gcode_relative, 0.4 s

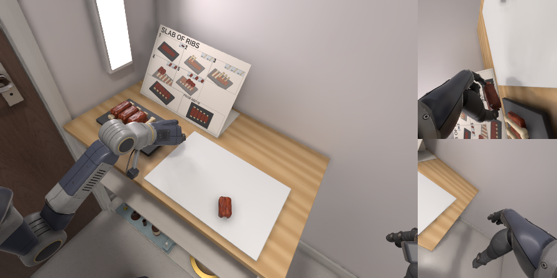R 445 -390 261, 0 0 -100, 100 0 0, 96, tips 15 -12 123, 21 106 124, 4 106 125, -13 107 122, -28 104 102. L 543 210 95, 61 46 -65, -60 80 1, 42, tips 15 -7 124, 15 -84 125, 6 -45 63, -10 -43 56, -22 -42 51. Base. Camera 155 -128 669, 59 29 -75, 56 -82 12

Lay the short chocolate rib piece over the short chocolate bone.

T2 G91 G1 X5.0 Y41.5 Z5.8 A0.2 B-0.1 C15.9 S27.0
